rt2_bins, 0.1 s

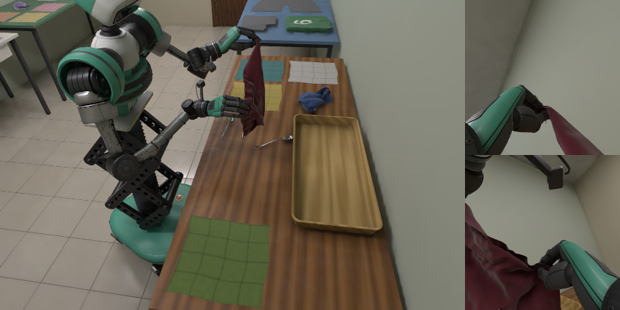R 509 -76 1068, 97 14 -19, 24 -63 74, 0, tips 15 47 121, 19 59 126, 4 57 124, -13 53 122, -28 55 109. L 529 89 1229, 85 40 -34, -31 -14 -94, 0, tips 18 -51 120, 16 -61 126, 4 -48 123, -13 -49 122, -27 -51 110. Base. Camera 626 -1031 1680, -13 74 -66, 99 15 -3

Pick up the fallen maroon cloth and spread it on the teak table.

0 130 125 132 117 129 129 255 128 128 128 128 128 128 128 128 128 128 128 128 128 128 128 129 130 124 127 127 121 254 128 128 128 128 128 128 128 128 128 128 128 128 128 128 128 128 128 128
